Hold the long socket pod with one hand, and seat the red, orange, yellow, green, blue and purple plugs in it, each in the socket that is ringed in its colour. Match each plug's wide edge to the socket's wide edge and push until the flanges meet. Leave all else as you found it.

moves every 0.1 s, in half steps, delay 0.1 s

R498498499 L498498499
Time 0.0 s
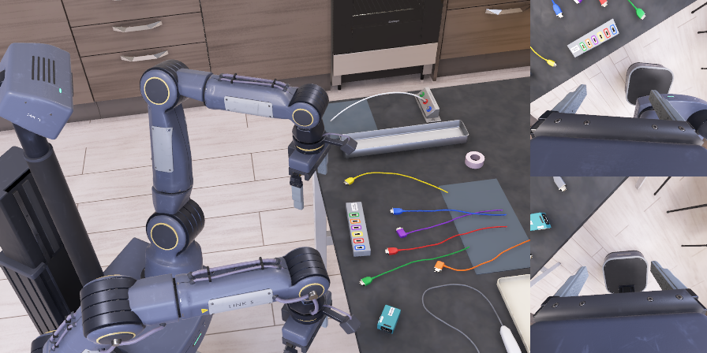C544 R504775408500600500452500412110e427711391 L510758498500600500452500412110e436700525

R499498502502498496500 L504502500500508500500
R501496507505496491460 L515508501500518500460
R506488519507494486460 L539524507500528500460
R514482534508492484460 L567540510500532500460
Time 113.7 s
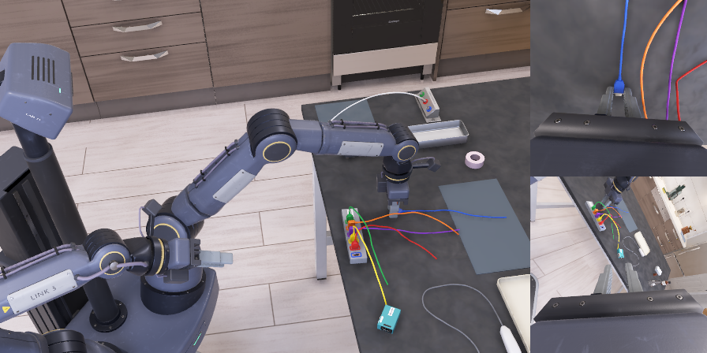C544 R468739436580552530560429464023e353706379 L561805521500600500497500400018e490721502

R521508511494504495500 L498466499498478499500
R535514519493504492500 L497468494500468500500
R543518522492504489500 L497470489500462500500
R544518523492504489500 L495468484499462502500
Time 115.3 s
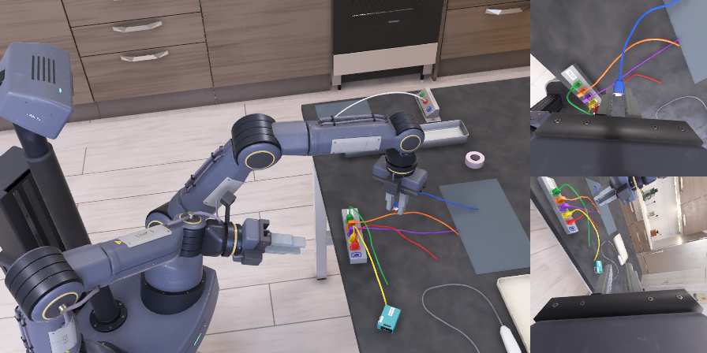C544 R504755456594533510534409476023e402699396 L558782501499600498584500446018e482714490

R545518526489504490500 L492474455499460502500
R543518525492506489500 L493476453499462502500
R544518523492506489500 L491478457499462502500
R543518522491506491500 L491478457502462501500
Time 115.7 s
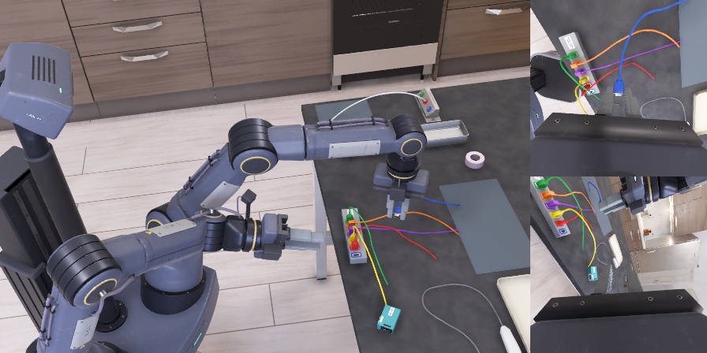C544 R514759461596527504527406482023e415702405 L557777492498600497596501472018e481713486

R543516522489506490500 L491480457502460501500
R541516521491506491500 L490482459501460503500
R542516520491506491500 L492482460499460502500
R538512518491506491500 L493484462499462502500
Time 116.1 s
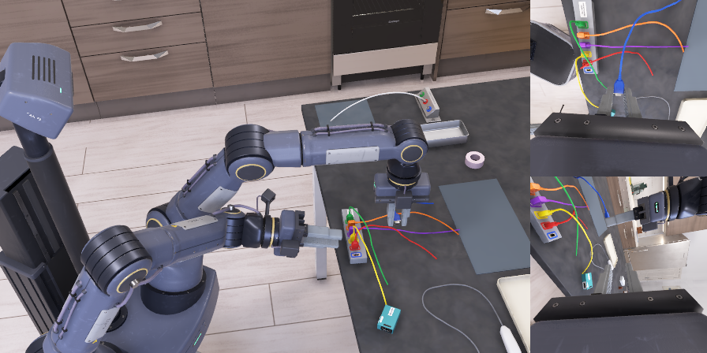C544 R525764466598520498520403488023e427709416 L556773482498600497600503504018e479713480

R536512517491506491500 L493486465499462502500
R536512517491506491500 L493486467501462503500
R536510514491506491500 L493488469502462501500
R534508513491506491500 L492490471502462501500
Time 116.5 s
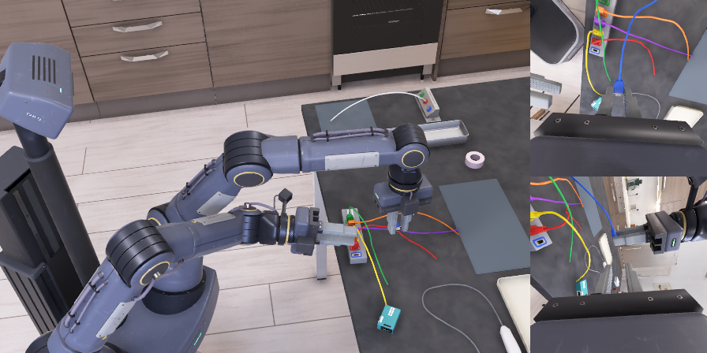C544 R533766470599514493514401493023e433714422 L555771476497600497596504529018e478713477

R533506510491506491500 L494492477499462502500
R531506509490506493500 L495494479499462502500
R528504508490506493500 L495496484501462503500e502510479
R525502504491506491500 L496496487502462501500
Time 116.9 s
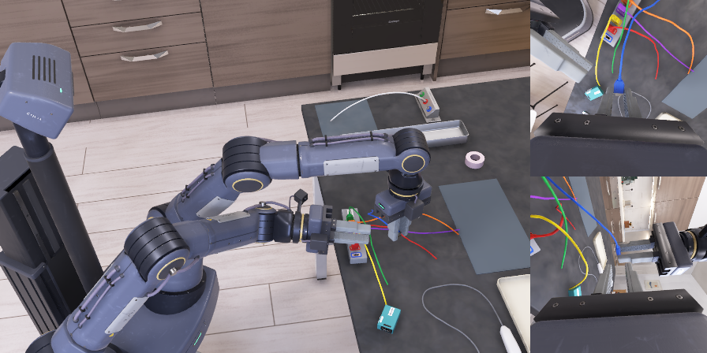C544 R540768472599508487508400499023e438720429 L554770471497600496584505554018e478714474

R521502502493506492500 L496498491502468501500
R515500501494506495500 L496500495499474502500
L496500498499486502500
L497498501500494500500
